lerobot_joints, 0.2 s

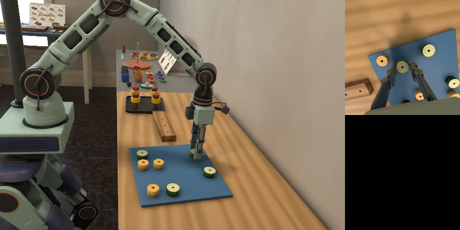R joints 4 38 -14 91 10 52 -24, 557 -126 57, 0 -1 -100, 5 -100 1, 39. Torso joints 345. Base. Camera 278 -940 578, 20 89 -42, 98 -17 9
{"j1.pos": 3.5, "j2.pos": 37.7, "j3.pos": -13.8, "j4.pos": 91.3, "j5.pos": 10.3, "j6.pos": 52.0, "j7.pos": -23.7, "grip.pos": 28, "t1.pos": 344.9, "forward.pos": 0.0, "left.pos": 0.0, "turn_left.pos": 0.0}

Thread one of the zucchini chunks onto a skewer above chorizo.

{"j1.pos": 0.8, "j2.pos": 33.1, "j3.pos": -14.4, "j4.pos": 92.5, "j5.pos": 9.1, "j6.pos": 55.2, "j7.pos": -20.5, "grip.pos": 24, "t1.pos": 344.9, "forward.pos": 0.0, "left.pos": -0.1, "turn_left.pos": 0.0}
